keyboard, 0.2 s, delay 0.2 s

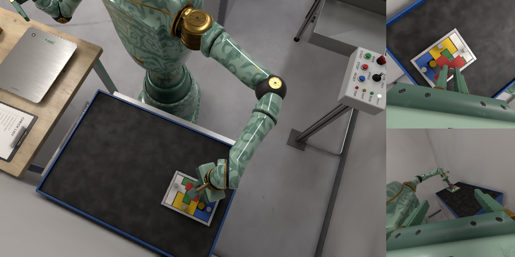R -485 679 638, 60 7 -79, -80 4 -60, 110. L 19 900 86, -37 93 -10, -30 -2 95, 15. Base. Camera 1963, 0 95 32, 100 0 0

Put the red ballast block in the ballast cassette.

L> d5 f20 s1 x15
